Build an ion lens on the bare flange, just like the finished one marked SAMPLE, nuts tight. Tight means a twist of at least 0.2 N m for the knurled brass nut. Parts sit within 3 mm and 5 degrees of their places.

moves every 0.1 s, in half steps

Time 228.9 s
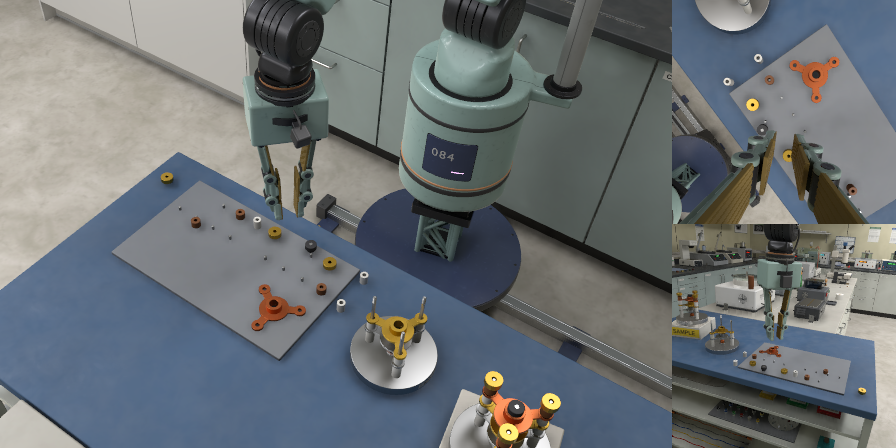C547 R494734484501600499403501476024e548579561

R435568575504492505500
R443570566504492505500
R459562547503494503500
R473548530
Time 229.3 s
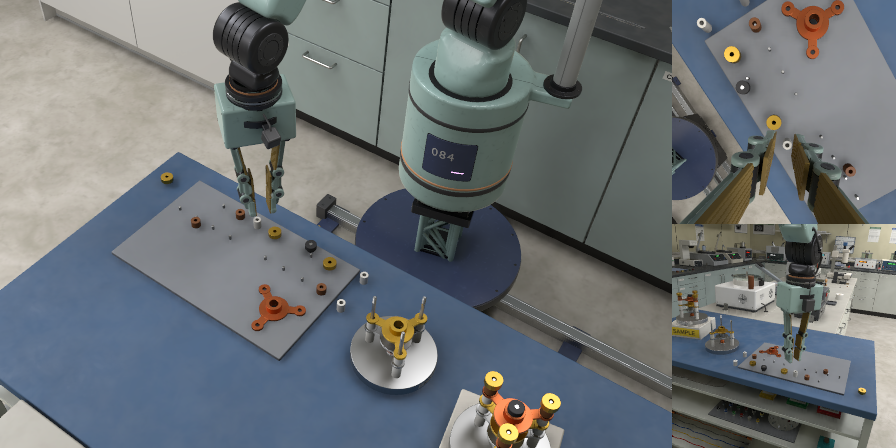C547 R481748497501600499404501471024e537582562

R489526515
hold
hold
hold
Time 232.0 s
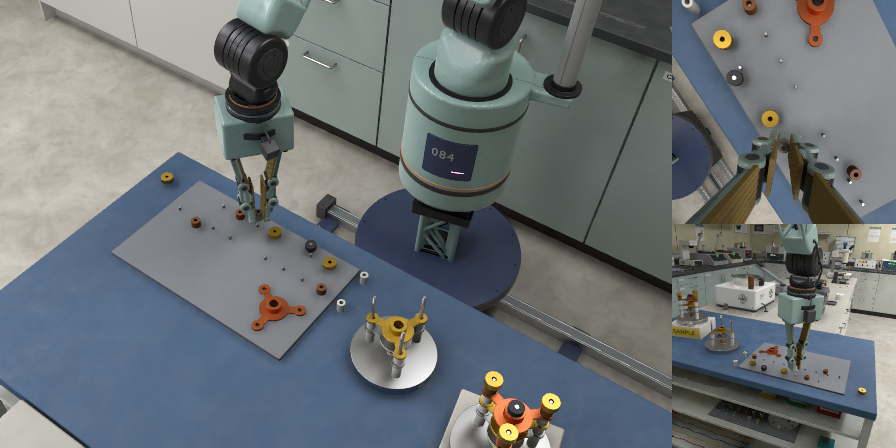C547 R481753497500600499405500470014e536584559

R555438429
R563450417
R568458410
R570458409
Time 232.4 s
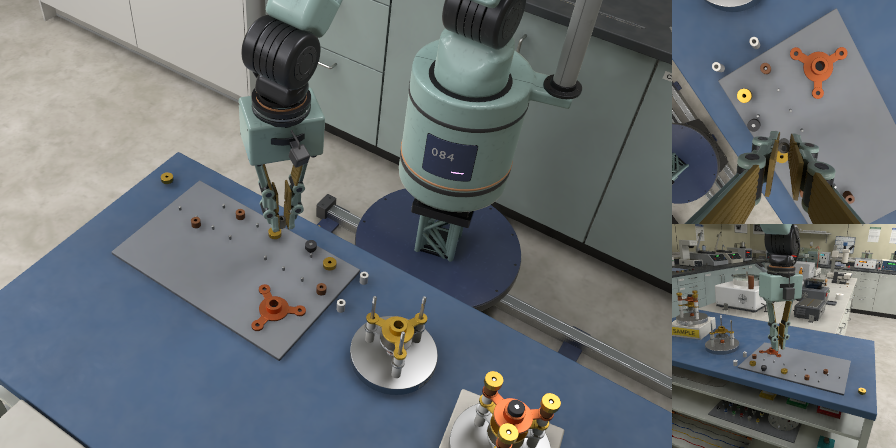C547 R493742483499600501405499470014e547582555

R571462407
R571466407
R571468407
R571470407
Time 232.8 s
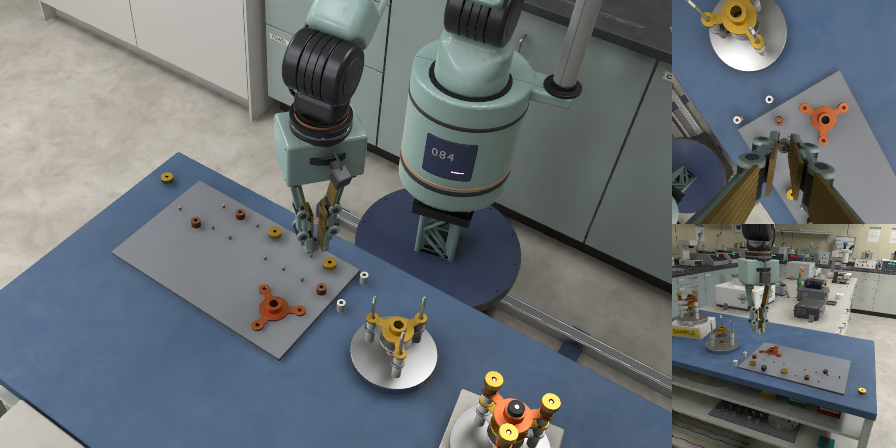C547 R508733463499600501405499470014e555583548

R573474406
R573478406
R574480405
R573484403
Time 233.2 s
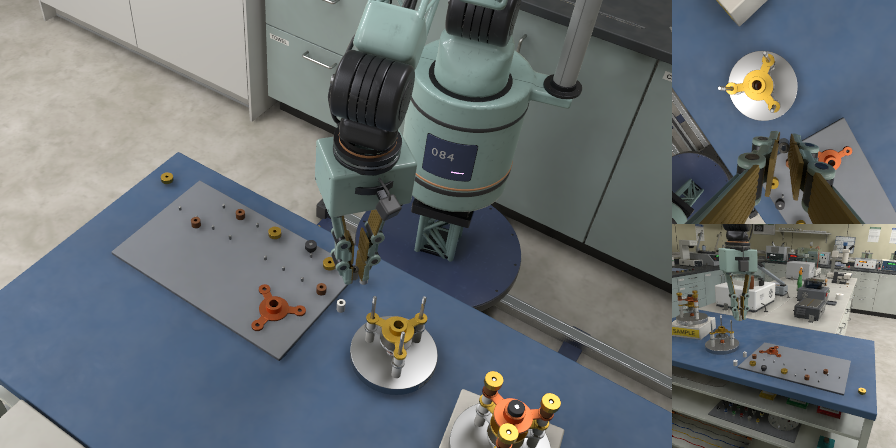C547 R524727443499600501405499470014e562588537

R572490405
R570498409
R557508424
R539514447
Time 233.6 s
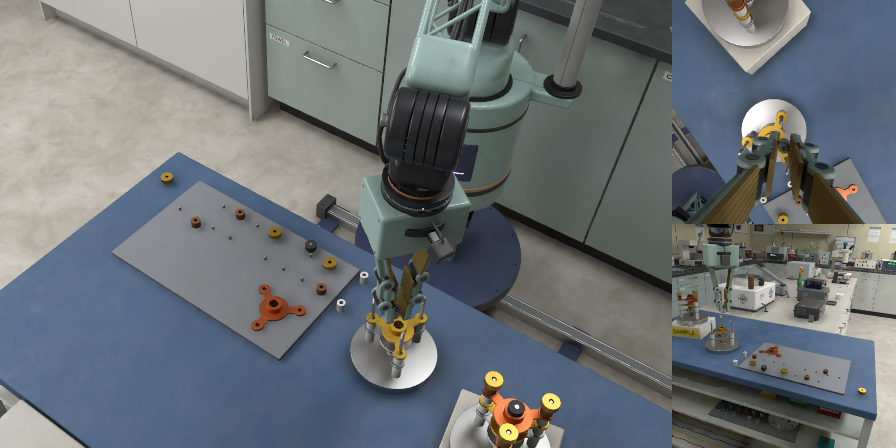C547 R540725421499600502405500470014e568595525

R520512473496500498500
hold
hold
hold
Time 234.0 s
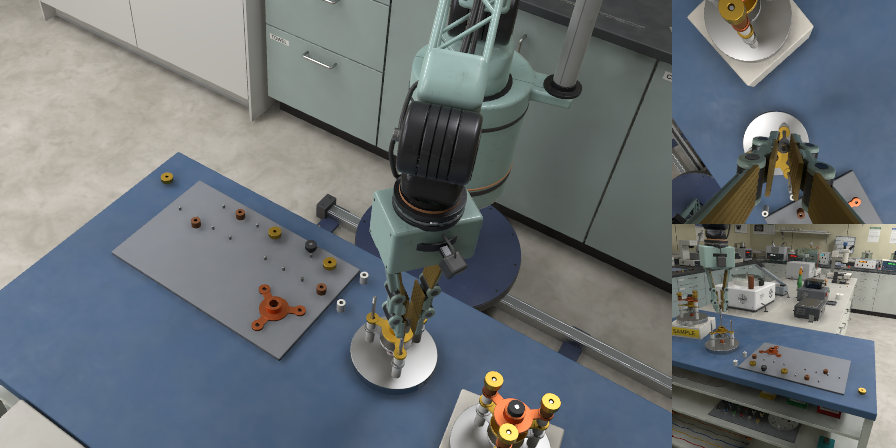C547 R543727418500600500405500470014e569596524

hold
hold
R500504500
R500508500
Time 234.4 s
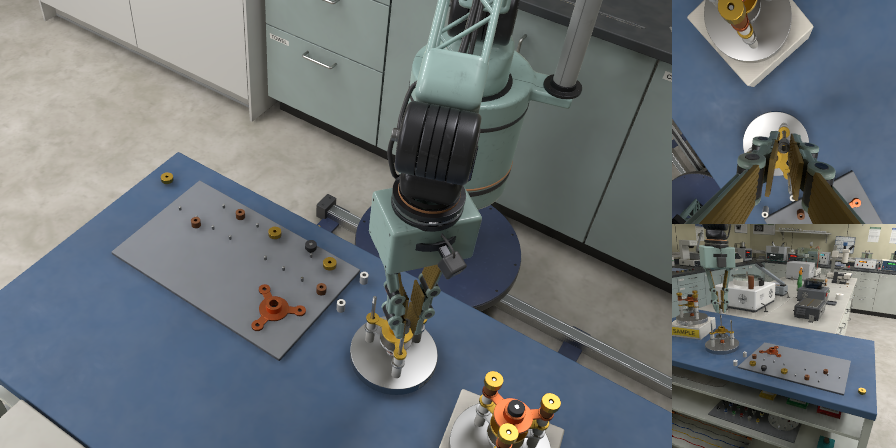C547 R543727418500600500405500470014e569596523

R500510500
R500510500
R500512500
R500514500
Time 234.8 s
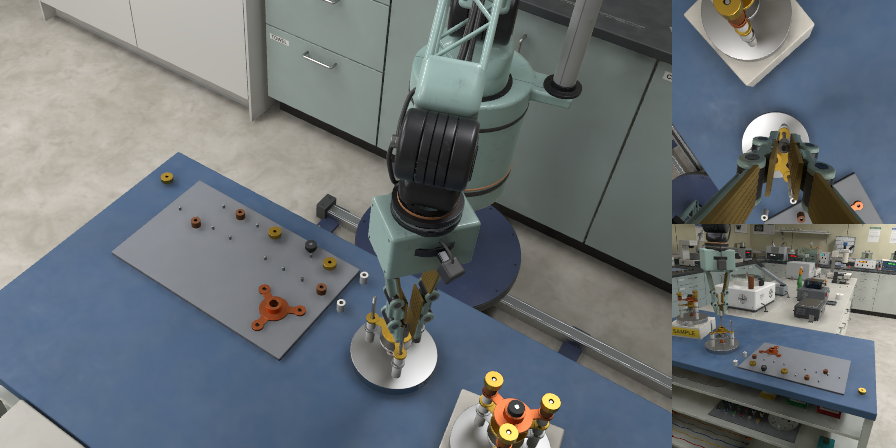C547 R543730418500600500405500470014e569597523

hold
R500502500
hold
hold
R500524500
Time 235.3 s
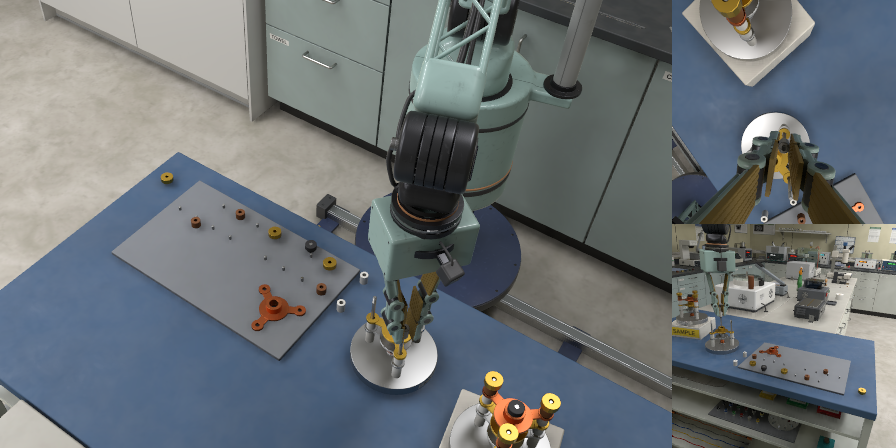C547 R543731418500600500405500470014e569597522

R500546500
R500554500
R500540500
R500526500
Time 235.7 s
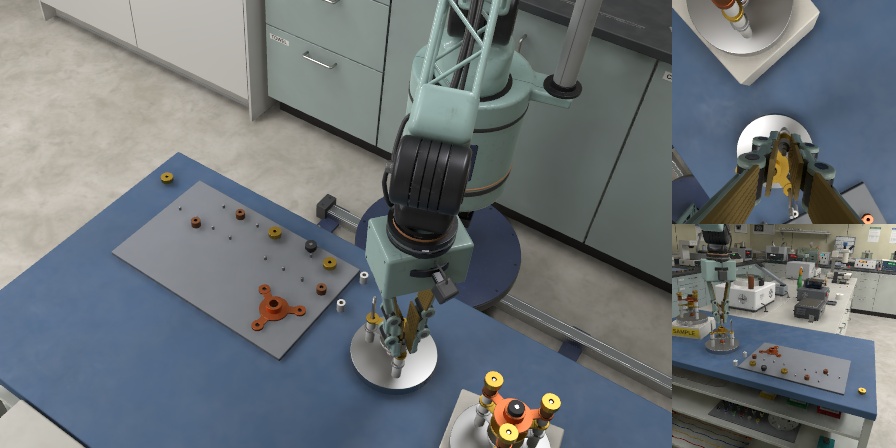C547 R542740418500600500405501470014e568600519

R503514500
R500504500
R500502500
hold
hold
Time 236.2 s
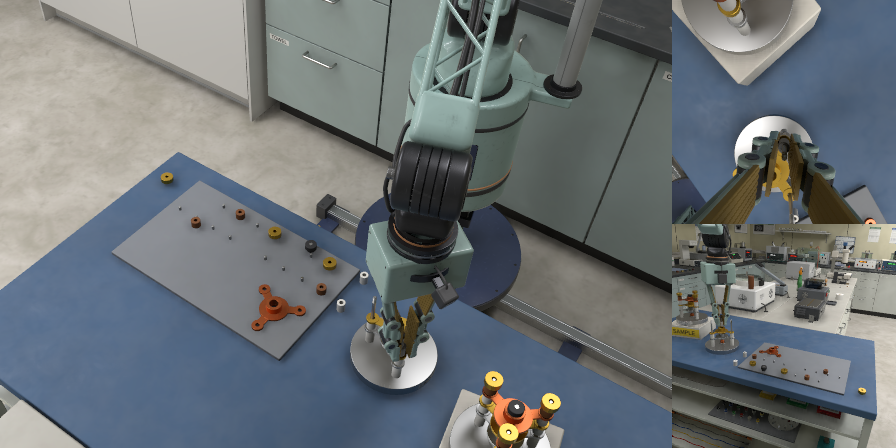C547 R543742418500600500405500470014e568601518

R500500500500500500510
R500500500500500500509
hold
hold
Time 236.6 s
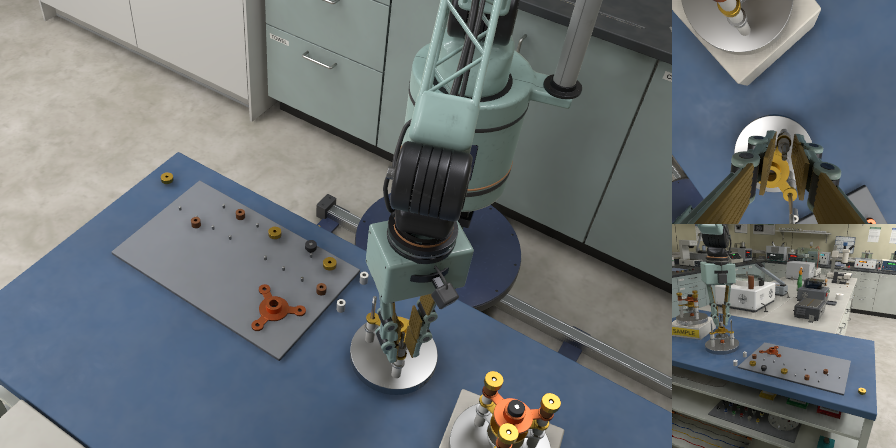C547 R543742418500600500405500470023e568601518

hold
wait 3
R500468500
R500436503
R491410515
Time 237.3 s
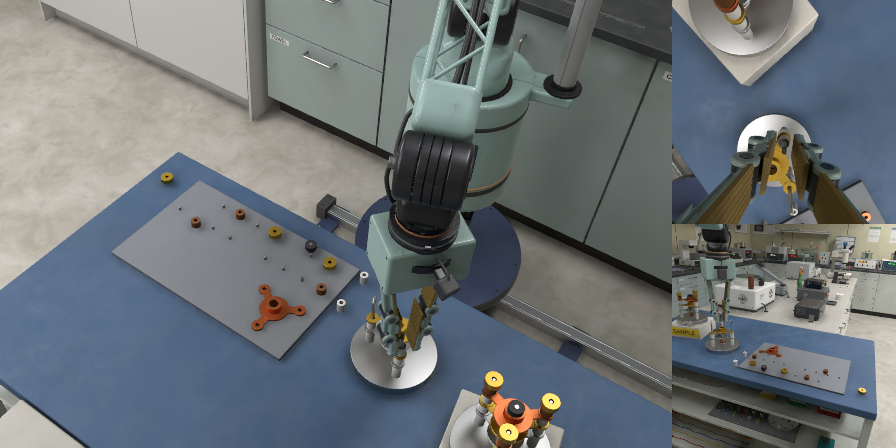C547 R543738418500600500405500470023e568598521

R480414532
R460440562
R445478584
R441520588
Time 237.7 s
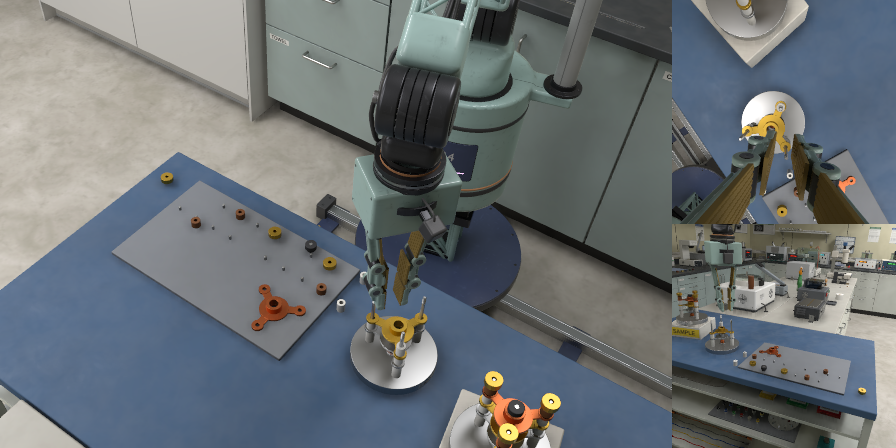C547 R535723430500600499405499470023e567589534

R445546584
R452570576
R458582566
R467590551
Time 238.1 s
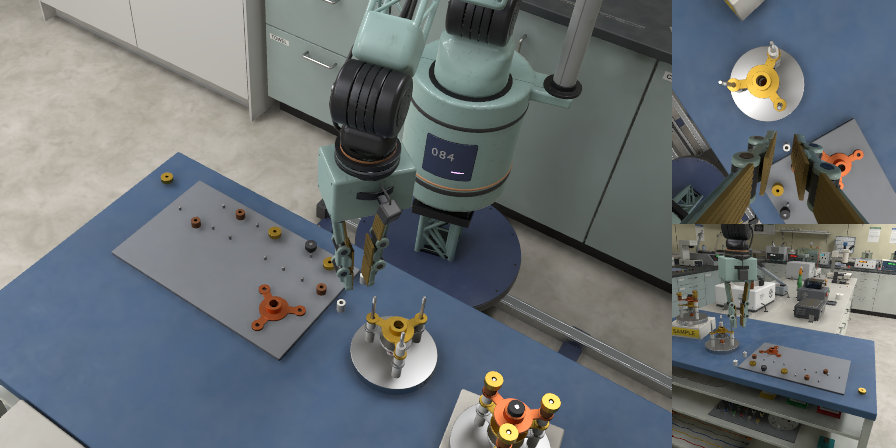C547 R525734446501600499405500470023e560587539

R475588539
R483566527
R490544516
R496520508
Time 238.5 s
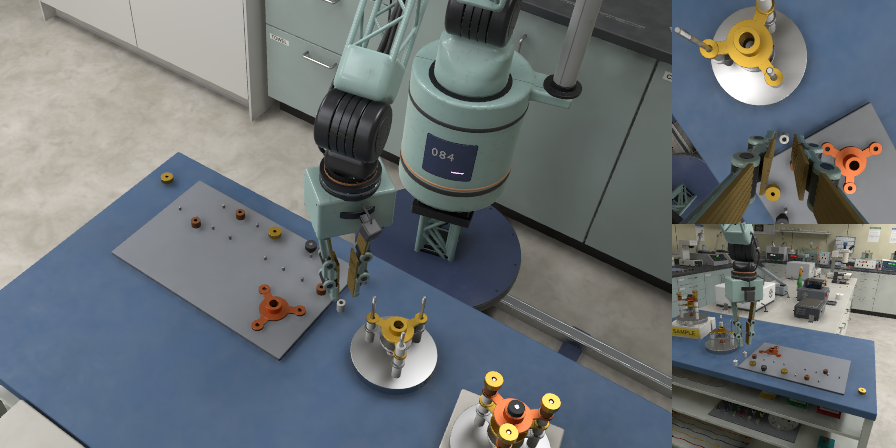C547 R520751453501600500405500470023e556590536

hold
hold
hold
R500516500
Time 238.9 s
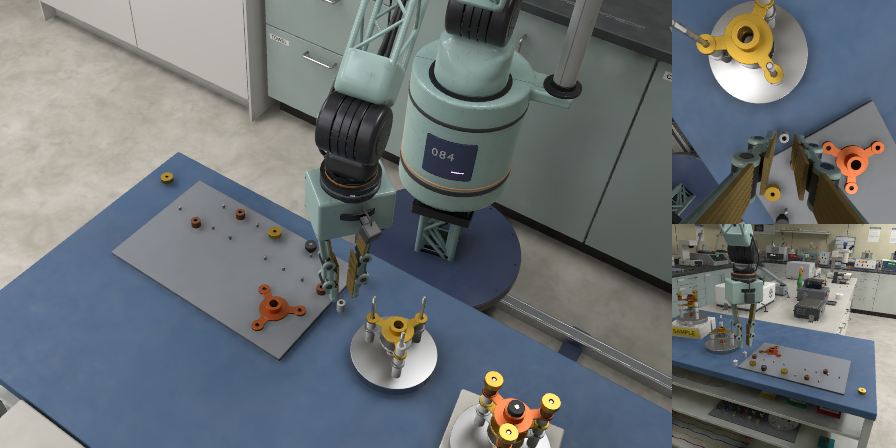C547 R520752454500600500405500470023e556590536

R500530500
R499538498
R500534500
R500526500
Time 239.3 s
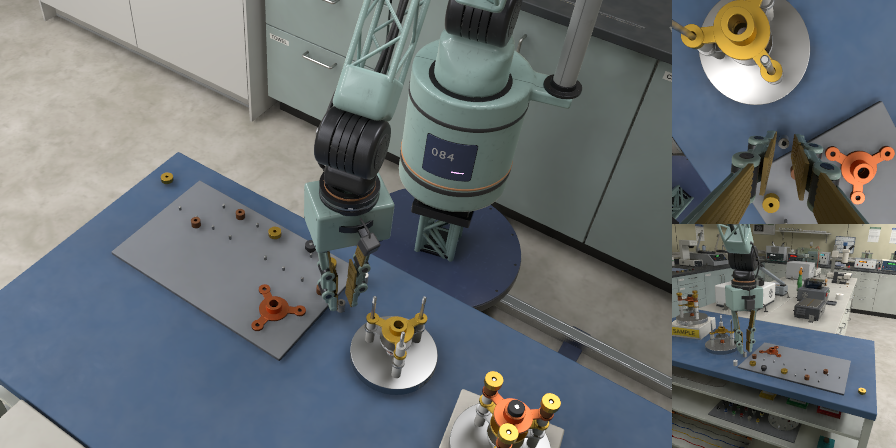C547 R520759453500600500405500470023e554594532

R501516502
hold
R500502500
hold
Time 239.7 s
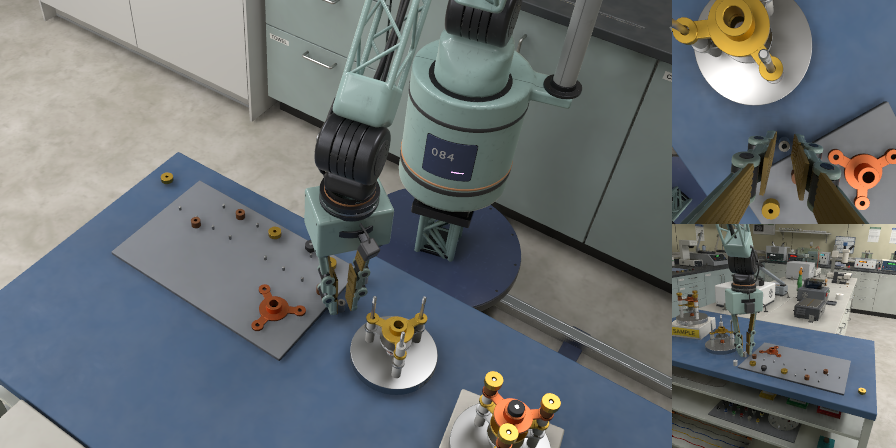C547 R520761454500600500405500470023e554594531

R500500500500500500477
R500500500
hold
hold
hold
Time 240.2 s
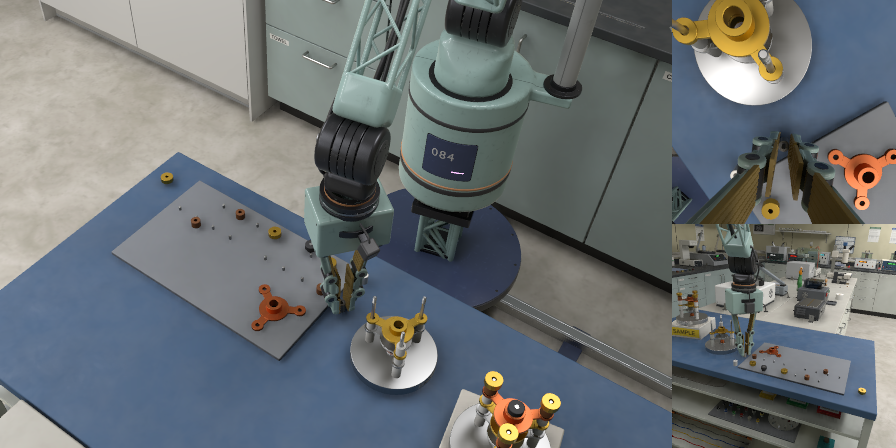C547 R520761454500600500405500470013e554594531

hold
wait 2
R500480500
R502458499
R507428496
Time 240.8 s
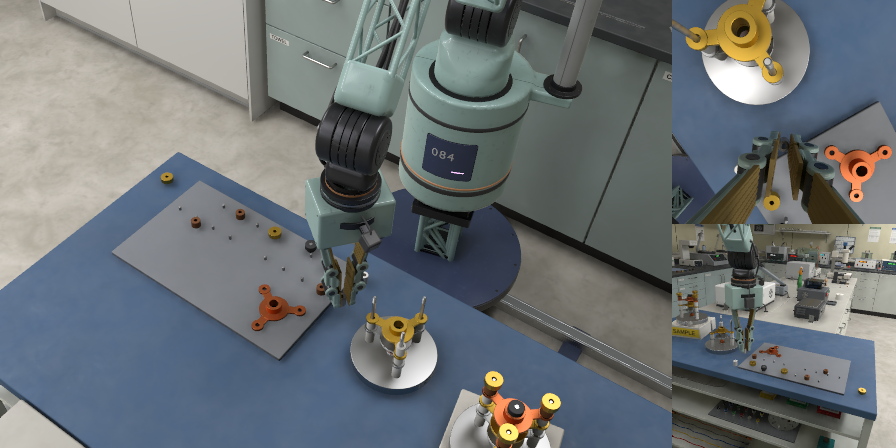C547 R520755453500600500405500470013e555592533

R518410490
R536400481
R551404471
R565416462
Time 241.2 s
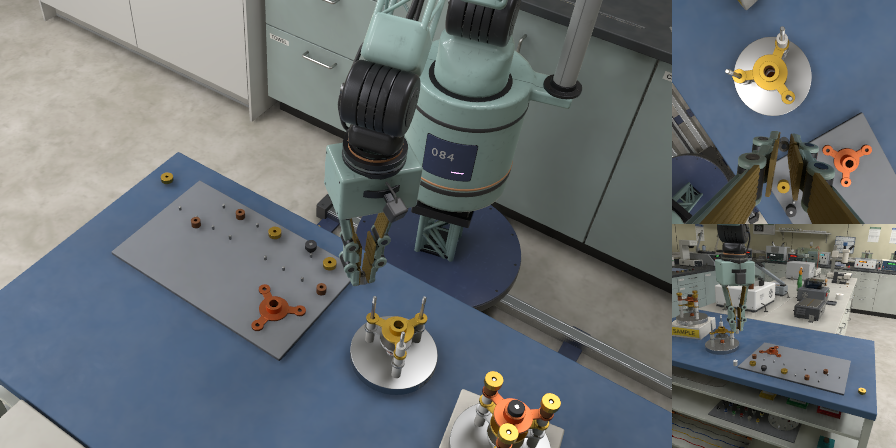C547 R527737450499600499405499470013e562585541

R575426456
R586446450
R589466450
R574494457
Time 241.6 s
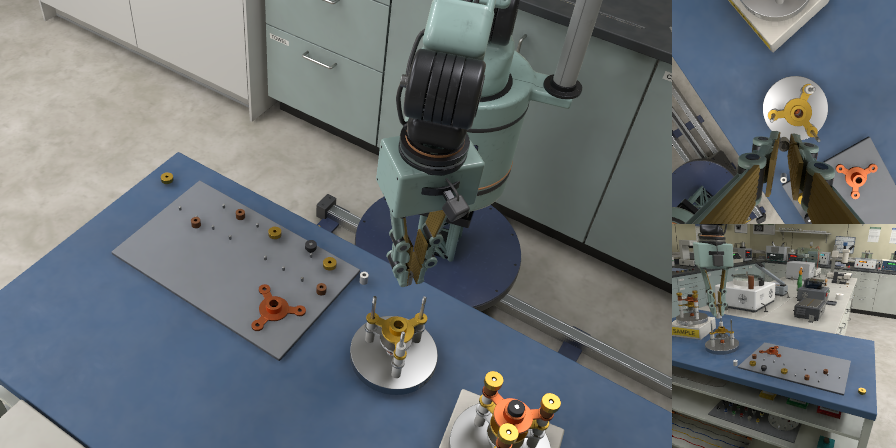C547 R545724440499600500405499470013e572584540

R551512468
R527514483
R509506495
hold
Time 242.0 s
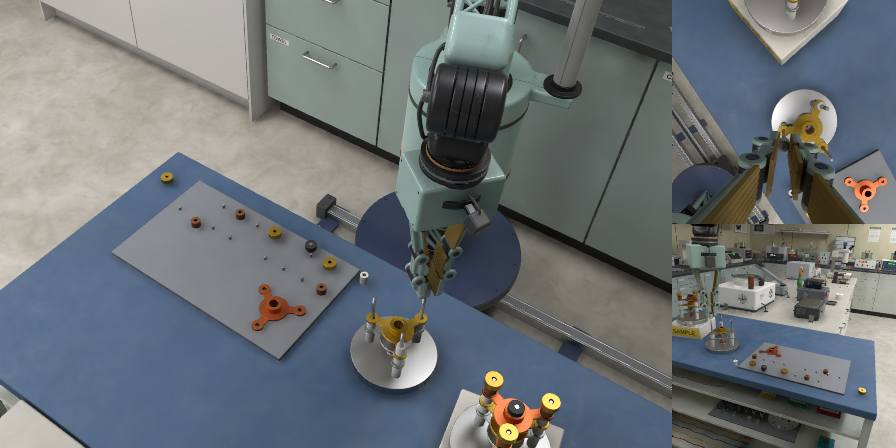C547 R552725435499600500405499470013e575586537

hold
hold
hold
R500506500
R500510500
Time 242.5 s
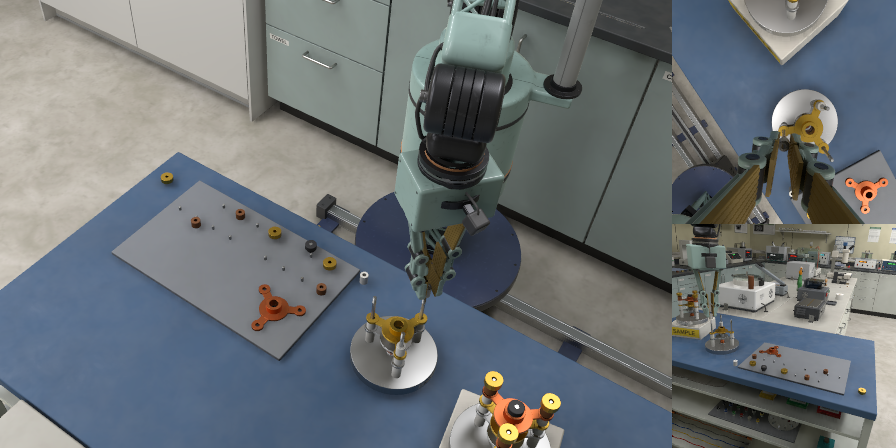C547 R552726436500600500405500470013e575585537

R500510500
R500508500
R500510500
R500514500
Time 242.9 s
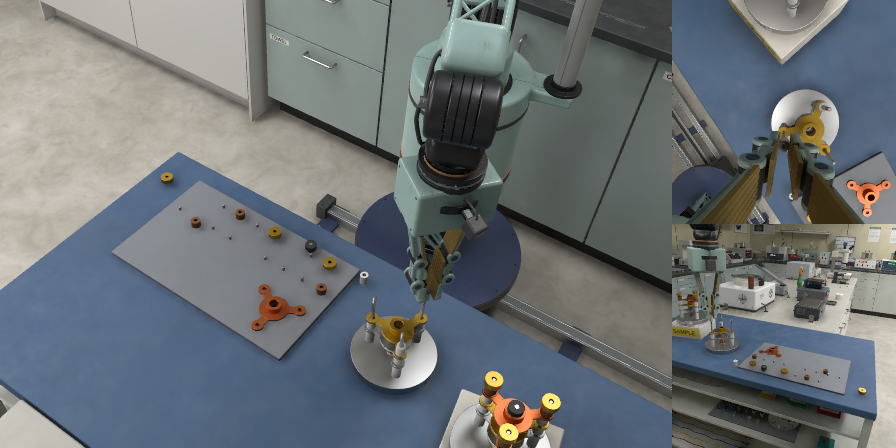C547 R552728436500600500405500470013e574586536

hold
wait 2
R500500500
hold
hold
